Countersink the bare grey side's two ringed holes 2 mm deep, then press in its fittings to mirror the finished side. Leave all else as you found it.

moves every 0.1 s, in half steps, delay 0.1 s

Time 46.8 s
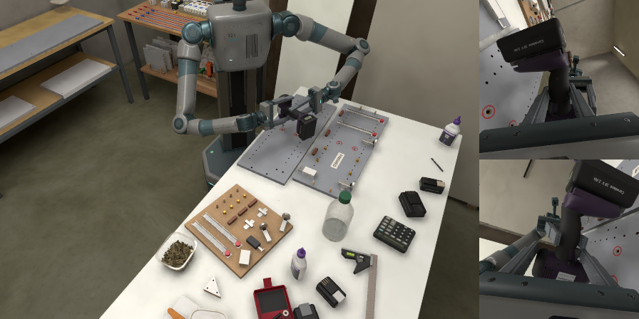C546 R559754580585508553503598480095e428772580 L556757568416516447481402501045e657733680

hold
hold
R504500505
R496500501
R486500495
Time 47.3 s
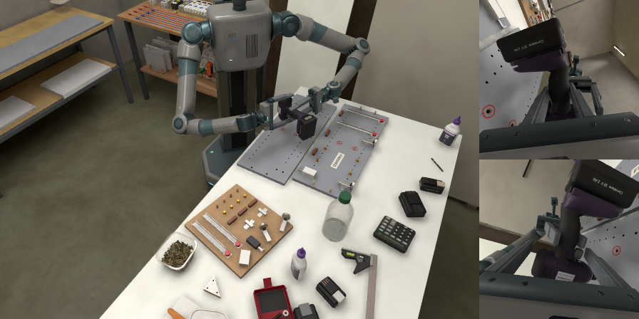C546 R559754579585509553503598480122e428771580 L556757568416516447481402501045e657732680

R469498484
R449496472
R434494462
R427494460
R431494461
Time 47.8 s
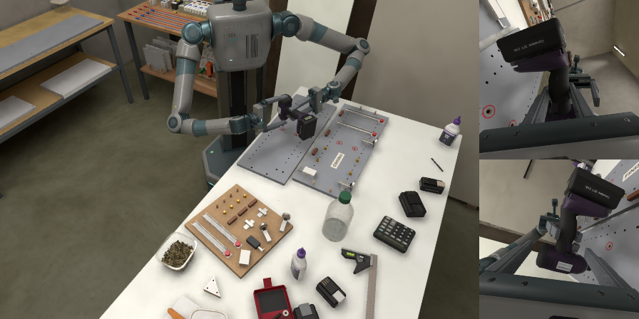C546 R548753573585509552502598479122e419769580 L556757568416516447481402501045e657732680

R439494465500500500500
R458496474
R478500487 L508500506
hold
R501502504
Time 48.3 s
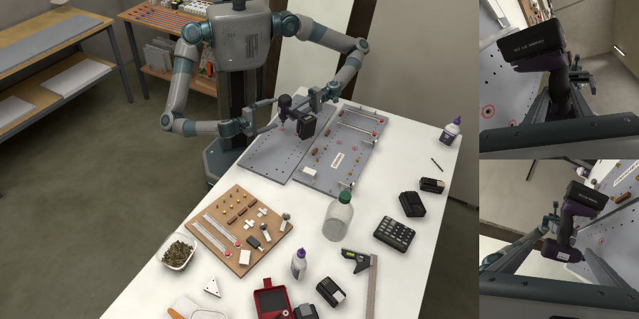C546 R539752567585508552503598480122e414768580 L556757568416516447481402501045e657732680

hold
hold
R497492503497500503500 L506490509
R488482503495498505500e495472474 L506480509
R475466501491494513500e487452458 L506462509
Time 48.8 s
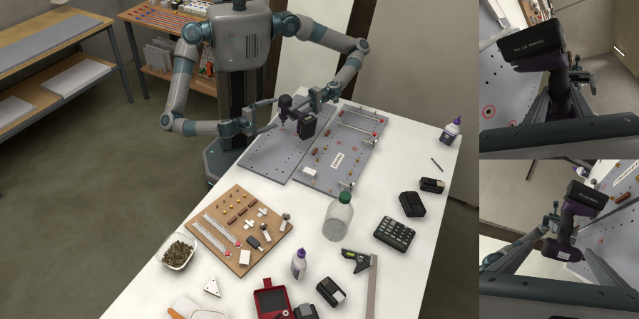C546 R538752567585509552502598479122e413767580 L556757568416516447481402501045e657732680

R462454498486490518500 L508448508
R445446494482488524500 L512432507498498501500
R431450492477488529500 L522422504500496500500
R420466489476488533500 L541418497503490497500
R415482484475488536500 L559422490507482494500
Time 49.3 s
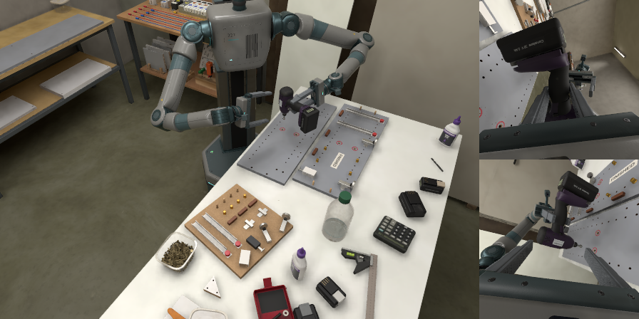C546 R528742565578528556490594468122e407754570 L557744567417517447480402500045e661723680

R412496482476490535500 L580430482509476489500
R412502482478492535500 L591436477511472489500
R412506482478494535500 L598440473513470486500
R409506479478498535500e459432486 L602438470513468486500
R407502478479500537500e454432492 L606434465513466486500
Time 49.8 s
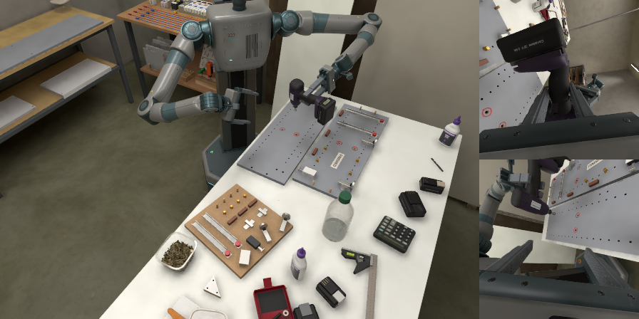C546 R509741561564555553469582452122e397737564 L572731562430531435472405484045e665700682

R398492476479502537500e453426494 L612428461513462486500
R390482476478504539500 L618426460515460486500
R383472474478506539500 L623424464517460485500
R380464477478510539500 L627426472517460485500
R378456479478512539500 L630434483519460487500
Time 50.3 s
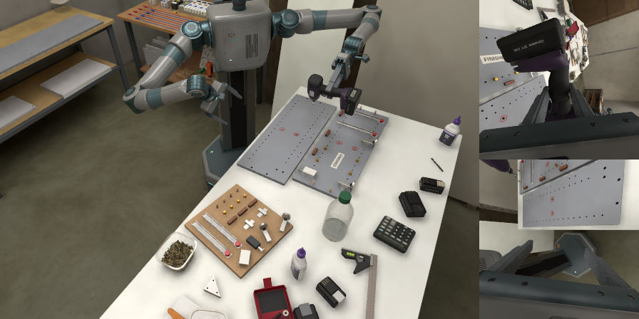C546 R485739555547578541448562441122e385720563 L595719553455548425469413463045e665691687

R377450482479514539500 L635446494520462488500
R376444486479516539500 L643462507521462492500
R375442490479520537500e444420532 L649476515523462492500
R375440497480522534500e439412542 L652490525523462494500
R376438503480524534500e432402554 L652494531524462496500e507520434
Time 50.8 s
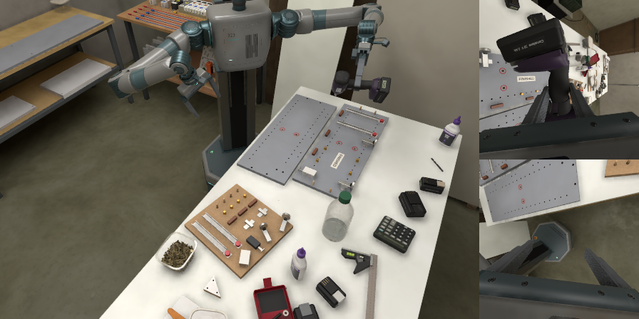C546 R456727550525595521425533442122e369698570 L627711553483566426478425438045e665688689

R376438509482524532500e438412560 L649498538524462498500e506520432
R377438513481526530500e441422566 L646496543526462497500e507518428
R381442518483526528500e449444564 L644498548527462499500e508522423
R391446519484526525500e455458562 L638500551527462501500e510520421
R408454521487524520500e468474548 L632500557526462503500
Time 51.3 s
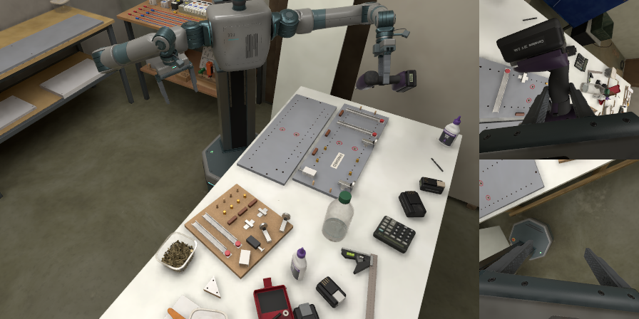C546 R431716552508600506412510454122e358682583 L654712560502578438496438422045e665687690

R431464519490518515500e476488535 L624500560526462503500
R460478513494510510500 L614498562526460505500
R486490508 L607500564527460507500
L599500566525462510500
L591500567526462512500
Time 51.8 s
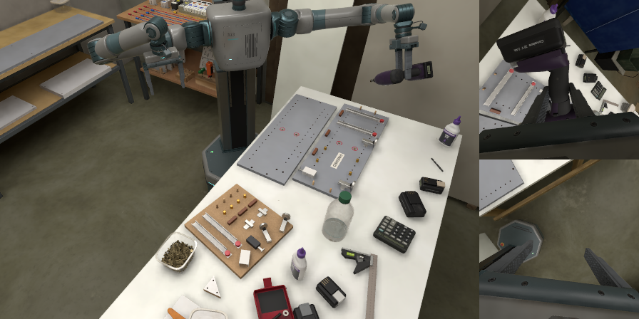C546 R419710554500600500407499463122e352677592 L679713573515589457523455414045e665688687

L585498568524462512500
L575496569525462514500
L566496569525462516500
L558496567523462517500e501504396
L550496561522462519500e500500394
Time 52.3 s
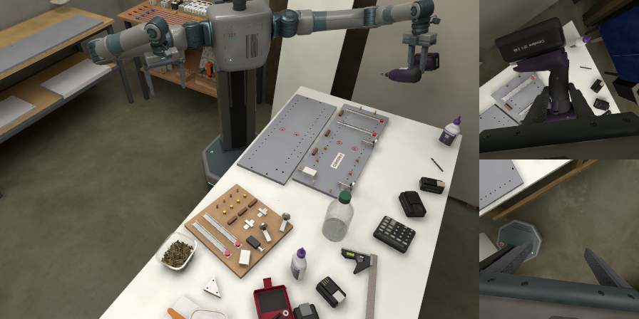C546 R420710554499600500407499463122e352677592 L697714586514597478552474418044e666689681

L542498555520464519500e499498397
L533498547518468520500e497488399
L528498540515470519500e496474410
L524496535515470519500e494458417
L523494533515470519500e492446417
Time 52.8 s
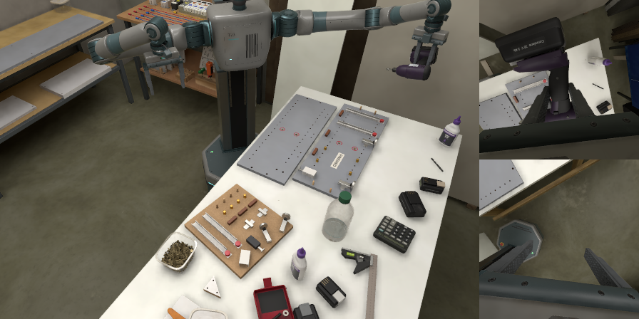C546 R420710554499600500407499463122e352677592 L706715597503600496575495435044e666686673

L521490530513468519500e490440418
L520488528514466521500e484430411
L517488524512466520500e484432405
L514486521509470518500e482436403
L511486516508478512500e481448408
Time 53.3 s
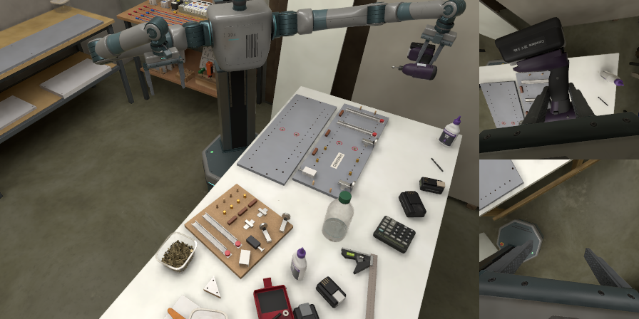C546 R420710554499600500407499463122e352678592 L710715602489599504588511453044e665678667

L505488511504488507500
hold
hold
L497492505502500501500
hold
hold
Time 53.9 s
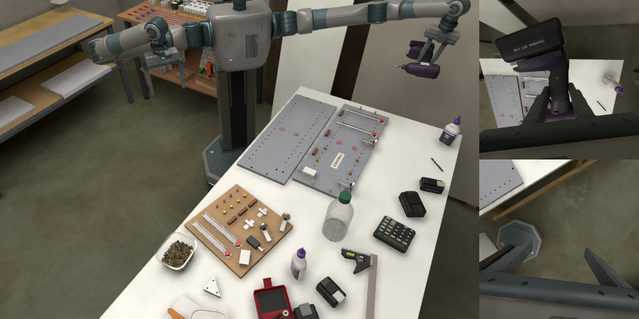C546 R420710554499600500407499463122e352678592 L711714603485599505590516460044e664674663

hold
hold
R504498507 L499494504502500501500
R505496509 L500494506
R505496511
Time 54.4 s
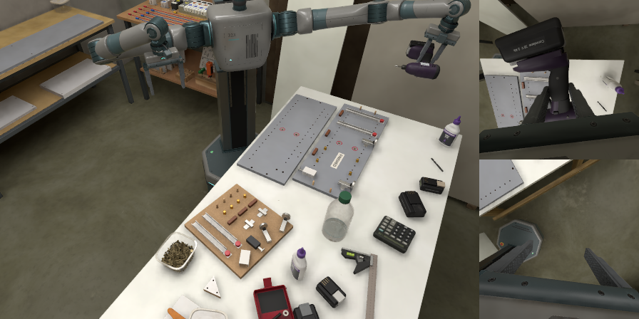C546 R420710554499600500407499463122e352678592 L711715603485599506590516460044e664674663

hold
hold
hold
hold
B501500497
B505502485
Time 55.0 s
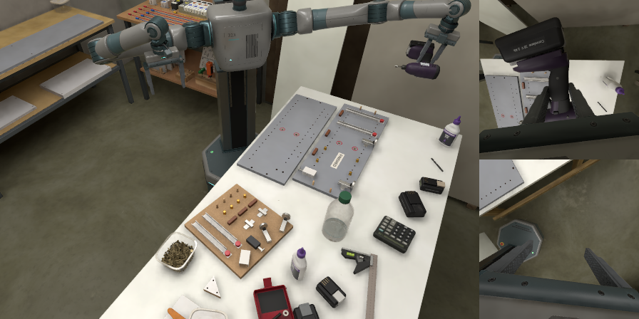C546 R420710555499600500407499463122e352677592 L711715603485599506590516460044e664674663

B512503467
B518505451
R504502493 B522505442
B521506441
B518505450
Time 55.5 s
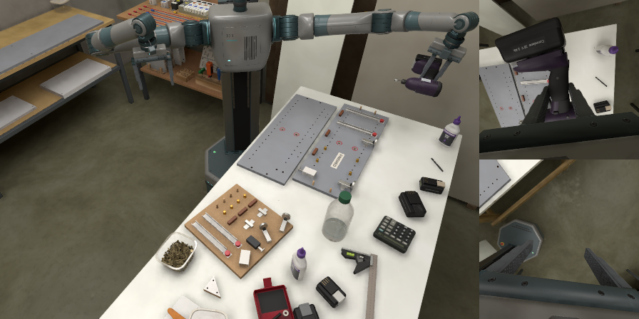C546 R406709563499600499402499478122e344678604 L700715563486599508583516446044e662673630

B514503463
B509500479
hold
hold
hold
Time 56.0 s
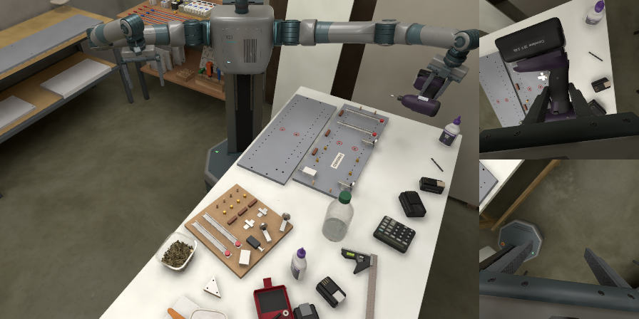C546 R395711564500600500401500487122e339679617 L689715537487599510577516439044e656672602

L504494507
hold
hold
hold
hold
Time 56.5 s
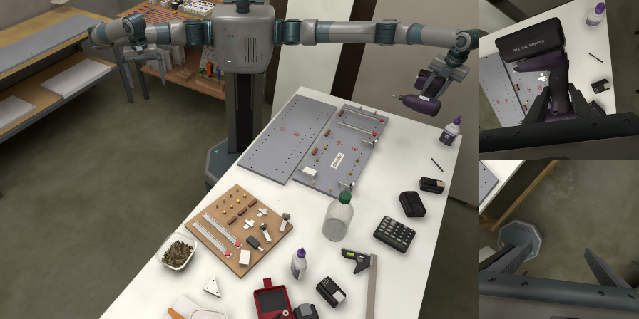C546 R397710564499600500401499487122e339679617 L690716538487599510578516439044e656672602

hold
hold
hold
hold
L495488504
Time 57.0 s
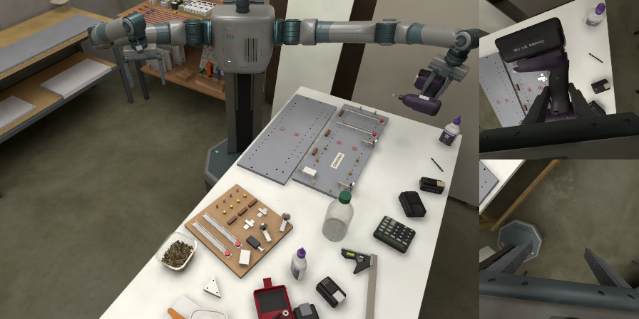C546 R397710565499600500401499487122e339679617 L690716538487599509578516439044e656672602

L497496503
L497510503
L498532499
L497554497
L497576497
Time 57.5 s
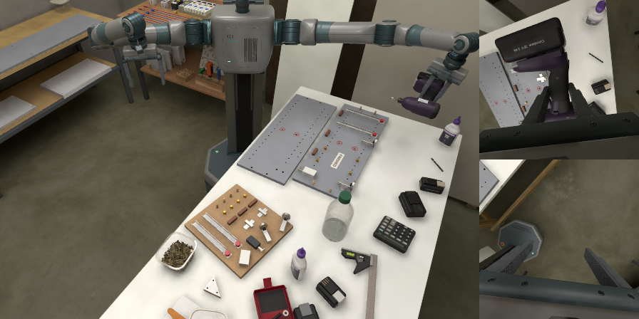C546 R397710565499600500401499487122e339679617 L690720538487599509578516439044e657674603

L497594497
L497606497502502499500
L496610499
L496610501e500536500
L496606501e499532496
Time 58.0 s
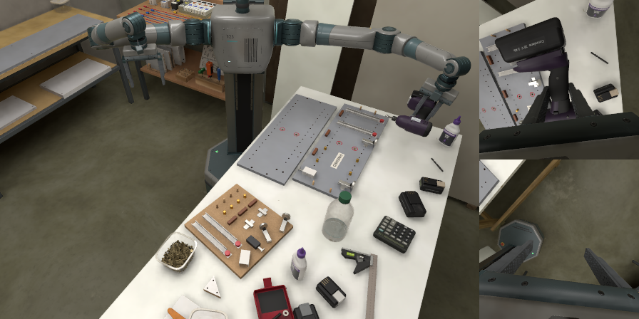C546 R397710565499600500401499487122e339679617 L690744536487599510577516438044e659683605

Re503500495 L499596502e497528490
L499584502e492528488
L499566502e494524485
L498546501e493516483
L497534503e493510483
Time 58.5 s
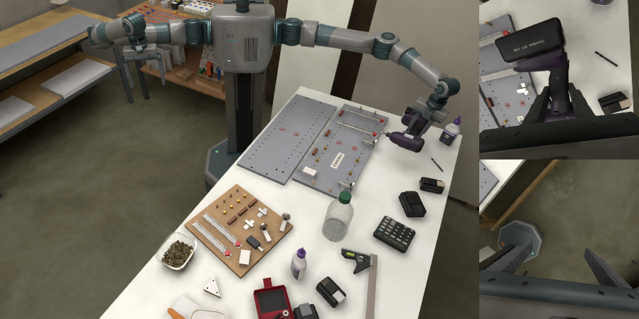C546 R397710565499600500401499487122e339678617 L690765535487599509577516438044e659690605

L499522504
L497506505
L497496505
hold
L497488503
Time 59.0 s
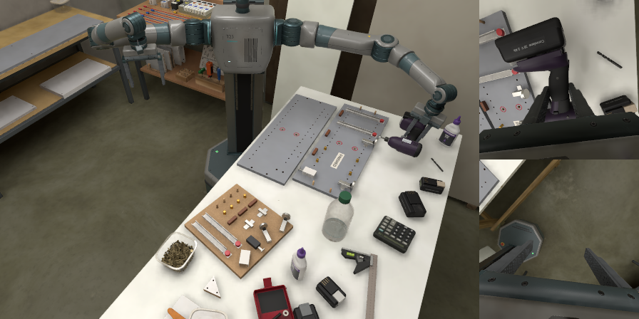C546 R397710565499600500401499487122e339679617 L691771536487599510577516438044e659691604

hold
hold
L500498506
L503514510500502500500
L506534513
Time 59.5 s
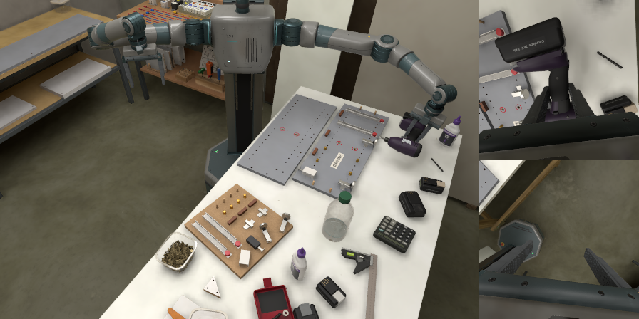C546 R397710565499600500401499487122e339679617 L691772536487599510577516438044e659692603

L508550514
L506558513
L500560508
L497556505
L497548503
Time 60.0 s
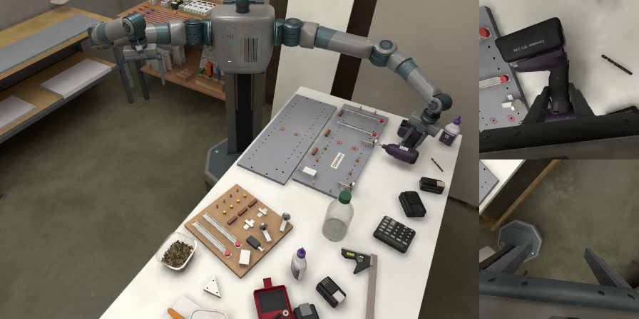C546 R397710565499600500401499487122e339679617 L692785537487599509577516438044e658697603

L497534505
L497520505
L497508505
L497502503
hold
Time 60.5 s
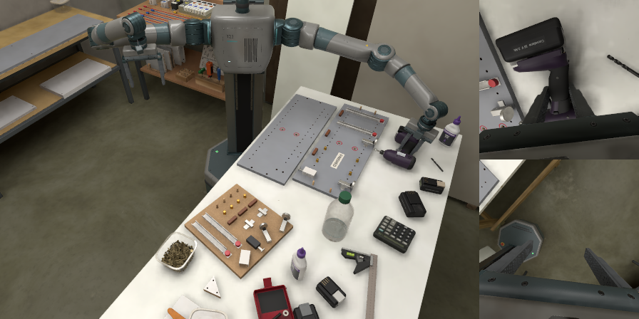C546 R396710565499600500401499487122e339679617 L692793537488599509577515438044e657701600

hold
hold
L497506505502500501532
hold
hold
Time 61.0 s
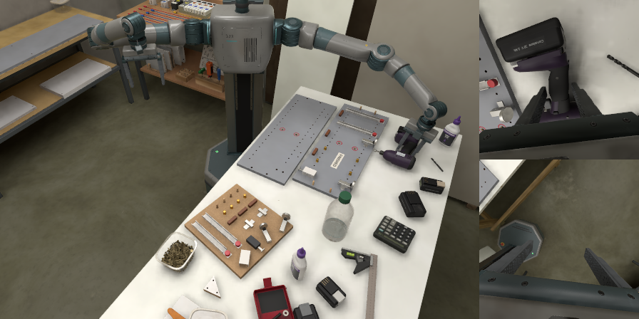C546 R396710565499600500401499487122e339679616 L692794537488599509577515438074e657701600

hold
hold
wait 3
L498494501
hold
hold
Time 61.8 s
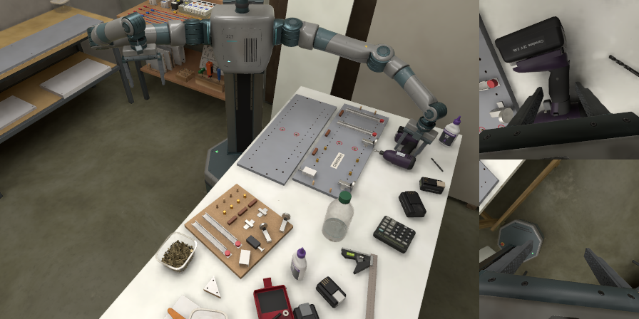C546 R396710565499600500401499487122e339679616 L692795538488599510577516438076e656702599

hold
hold
L498488501
L499480502
L499464502
L499450502e505474505
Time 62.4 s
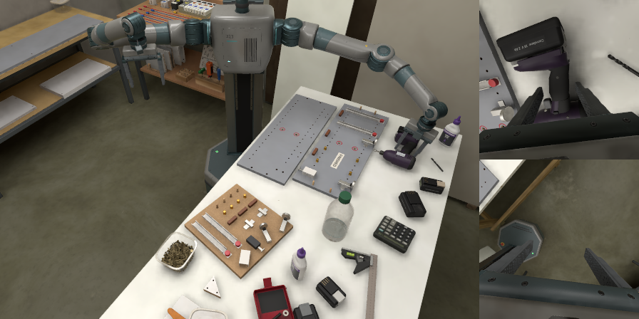C546 R396710565499600500401499487122e339679616 L692793537488599510577516438076e657701600

L499432502
L497420503
L495412504500502500500
L493406506500508500500
L486398508500516500500
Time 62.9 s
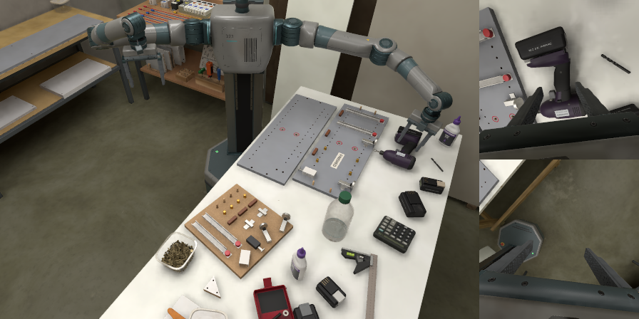C546 R396710565499600500401499487122e339679616 L692780537488599509577515437076e658695603

L478390510498526501500
L471380514498536499500
L465372516498544499500
L462368519499548498500
L459368517499548498500e503468520
